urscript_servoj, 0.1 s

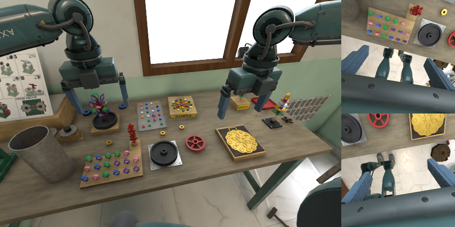R joints -26 123 34 117 -62 80 -138, 377 -299 286, 0 0 -100, 0 -100 0, 110. L joints 106 22 -90 85 -75 97 -116, 480 68 302, 0 0 -100, 0 -100 0, 110. Torso joints 461. Base. Head -15 40. Camera 112 -23 549, 74 -20 -64, -26 -96 0
servoj([-0.4573, 2.1434, 0.5926, 2.0489, -1.0890, 1.3944, -2.4109]) # right
rq_move(0) # right
servoj([1.8533, 0.3856, -1.5704, 1.4907, -1.3170, 1.6971, -2.0200]) # left
rq_move(0) # left
set_torso([0.461])
set_base([0.000, 0.000, 0.0000])
set_head([-0.2678, 0.6937])

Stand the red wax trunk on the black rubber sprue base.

servoj([-0.4584, 2.1453, 0.5933, 2.0484, -1.0885, 1.3941, -2.4102]) # right
servoj([1.8530, 0.3868, -1.5702, 1.4914, -1.3172, 1.6964, -2.0206]) # left
set_base([0.019, -0.027, -0.0289])
